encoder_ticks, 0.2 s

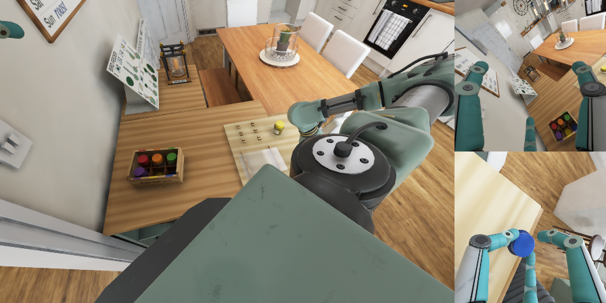R joints 75 105 -117 122 96 -106 -92, 72 -597 115, -47 -32 -82, -81 54 25, 39, tips 0 -30 146, 19 11 144, -26 16 146. L joints 162 21 -125 123 29 -18 -139, 430 -96 659, 58 -77 -25, -81 -59 -6, 142, tips 0 82 147, 71 -41 147, -71 -41 147. Torso joints 485. Base. Head -47 54. Camera 74 -57 681, 40 -43 -81, -73 -68 0
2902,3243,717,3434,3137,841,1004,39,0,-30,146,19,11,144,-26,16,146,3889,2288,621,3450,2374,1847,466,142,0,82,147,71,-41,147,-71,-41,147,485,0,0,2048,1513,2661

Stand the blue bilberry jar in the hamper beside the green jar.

2874,3266,859,3493,3286,693,1083,24,0,-25,145,18,11,144,-20,10,144,3889,2289,620,3448,2373,1850,464,142,0,82,147,71,-41,147,-71,-41,147,485,0,0,2048,1514,2661
